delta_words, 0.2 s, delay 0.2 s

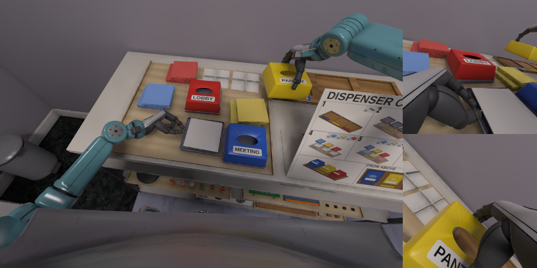R 323 412 500, 0 100 -1, 4 1 100, 96, tips 16 -25 115, 22 113 120, 5 114 120. L -79 527 332, 83 53 -15, -18 0 -98, 0, tips 16 -37 124, 16 -58 125, 7 -43 70. Base. Camera 565, 0 86 51, 100 0 0

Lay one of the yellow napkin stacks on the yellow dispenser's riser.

R right 0t499501500i499492503m500498500 L left 14 up 28 away 2 tipaway 2 tipleft 11 open 5t499505501i499496501m500501503
